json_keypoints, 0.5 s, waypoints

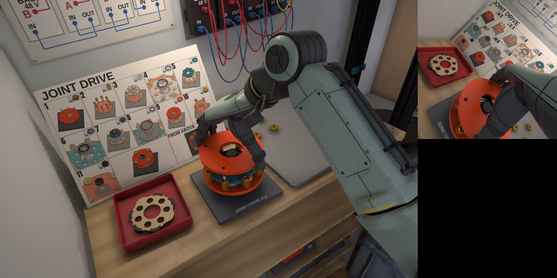R 538 55 118, 0 0 -100, 93 38 0, 115, tips 19 -22 142, 27 134 144, 5 135 146, -16 130 144. Base. Camera 155 265 504, 72 -31 -62, -48 -87 -11
{"arm": {"points": [538.3, 55.3, 238.4, 475.4, 29.7, 118.6, 600.7, 80.5, 118.2], "thumb": [19.5, -22.4, 142.1], "index": [27.4, 133.9, 144.3], "middle": [5.5, 134.5, 145.7], "ring": [-15.9, 129.6, 143.9]}, "base": [0.0, 0.0, 0.000]}

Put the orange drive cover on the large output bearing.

{"arm": {"points": [538.2, 55.3, 225.8, 475.4, 29.7, 105.9, 600.6, 80.5, 105.6], "thumb": [16.5, -13.5, 144.1], "index": [26.5, 121.0, 148.4], "middle": [6.2, 125.9, 147.5], "ring": [-14.9, 123.6, 145.9]}, "base": [0.1, 0.0, 0.000]}
